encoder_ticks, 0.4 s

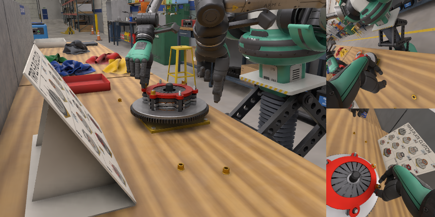R joints 133 32 -134 104 117 -26 -1, 519 -40 122, -1 0 -100, 59 81 0, 9, tips 15 30 125, 15 64 126, 6 43 74, -10 40 65, -22 40 59. L joints 117 61 -111 86 135 -96 -104, 447 286 160, 0 0 -100, 63 78 0, 9, tips 15 -30 124, 15 -64 125, 6 -43 74, -10 -40 66, -21 -39 59. Torso joints 228. Base. Camera 797 820 342, -35 -88 -32, -93 37 -1
3560,2415,525,3230,3374,1752,2041,9,15,30,125,15,64,126,6,43,74,-10,40,65,-22,40,59,3383,2739,785,3028,3589,953,861,9,15,-30,124,15,-64,125,6,-43,74,-10,-40,66,-21,-39,59,228,0,0,2048

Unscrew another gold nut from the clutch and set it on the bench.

3702,2264,382,3310,3033,1818,2756,10,15,30,125,15,63,126,6,44,74,-10,40,66,-21,39,60,3381,2736,784,3027,3589,954,860,9,15,-30,124,15,-64,125,6,-43,73,-10,-40,66,-21,-39,59,229,0,0,2048
